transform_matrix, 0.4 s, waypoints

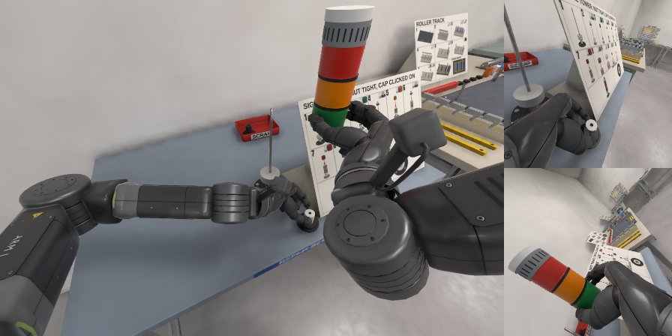R 510 -31 298, 81 58 0, 58 -81 0, 48, tips 14 16 124, 23 79 125, 5 79 125, -10 43 56, -22 41 51. L 489 -29 42, -5 -71 -71, -100 6 0, 8, tips 15 -31 124, 15 -63 125, 7 -44 66, -10 -40 59, -21 -40 54. Base. Head 13 31. Camera 182 21 464, 71 20 -67, 23 -97 -5
right matrix: 0.004 0.580 0.814 0.510 0.003 -0.814 0.580 -0.031 1.000 0.000 -0.005 0.298; gripper: 0.048; thumb: 0.014 0.016 0.124; index: 0.023 0.079 0.125; middle: 0.005 0.079 0.125; ring: -0.010 0.043 0.056; little: -0.022 0.041 0.051
left matrix: -0.045 -0.998 -0.047 0.489 -0.706 0.065 -0.706 -0.029 0.707 0.001 -0.707 0.042; gripper: 0.008; thumb: 0.015 -0.031 0.124; index: 0.015 -0.063 0.125; middle: 0.007 -0.044 0.066; ring: -0.010 -0.040 0.059; little: -0.021 -0.040 0.054
base: 0.000 0.000 0.000
head: 0.234 0.544

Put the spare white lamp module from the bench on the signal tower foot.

right matrix: 0.003 0.580 0.814 0.509 0.003 -0.814 0.580 -0.031 1.000 0.000 -0.004 0.299; gripper: 0.034; thumb: 0.019 0.061 0.108; index: 0.021 0.055 0.120; middle: 0.005 0.056 0.118; ring: -0.010 0.043 0.055; little: -0.021 0.041 0.051
left matrix: -0.025 -0.999 -0.029 0.493 -0.707 0.038 -0.707 0.015 0.707 0.003 -0.707 0.107; gripper: 0.000; thumb: 0.017 -0.046 0.120; index: 0.018 -0.047 0.120; middle: 0.007 -0.045 0.063; ring: -0.010 -0.041 0.057; little: -0.021 -0.041 0.051
